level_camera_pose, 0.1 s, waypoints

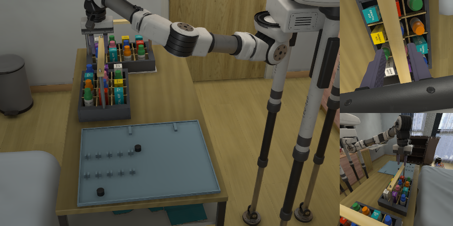R -252 709 1398, 0 100 0, -99 0 -12, 34. Base. Camera 959, 0 58 82, 100 0 0
R437677599500600500401500488034 B500500500

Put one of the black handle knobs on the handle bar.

R438677591500600500401500488034
